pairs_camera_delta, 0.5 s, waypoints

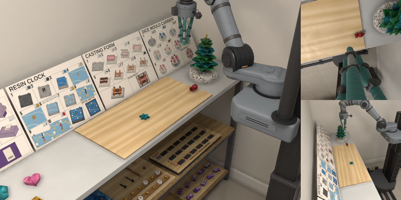R 170 -297 1964, -1 85 52, 16 -51 84, 20. Base. Camera 1075, 1 -85 -52

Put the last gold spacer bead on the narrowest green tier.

position x=+22 y=-35 z=+27 rotation rx=+0.2 ry=-0.1 rz=+0.2 grip=-4 | base forward=+0 left=+0 turn_left=+0.0
